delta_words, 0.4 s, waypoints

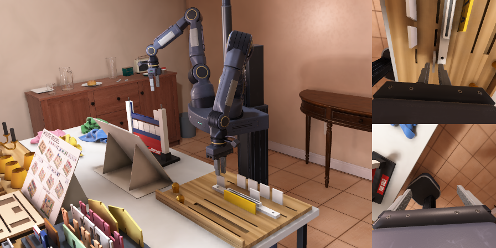R -219 440 2258, 0 100 0, 19 0 98, 110. L 100 649 1420, 0 100 0, -79 0 -62, 20. Base. Camera 737, -2 29 96, 100 7 0

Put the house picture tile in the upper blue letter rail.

R right 0 tipaway 0 L left 1 down 35 away 2 B500500500
